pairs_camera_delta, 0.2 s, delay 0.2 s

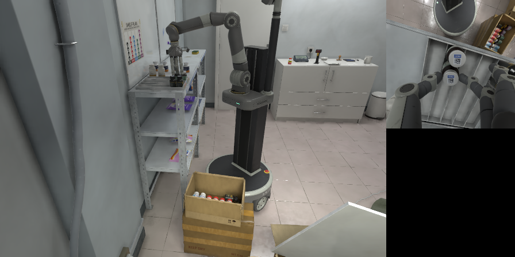R -118 -423 1712, 6 90 43, 11 43 -90, 36, tips 0 -31 176, 30 95 176, 0 28 178, -30 94 176. Base. Camera 1577, -3 -89 -46

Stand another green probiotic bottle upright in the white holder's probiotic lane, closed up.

position x=+0 y=-7 z=-4 grip=+3 thumb thumb_x=+0 thumb_y=-2 thumb_z=+0 index index_x=+0 index_y=+20 index_z=-12 middle middle_x=+0 middle_y=+2 middle_z=+0 ring ring_x=+0 ring_y=+18 ring_z=-9 | base forward=+0 left=+0 turn_left=+0.0
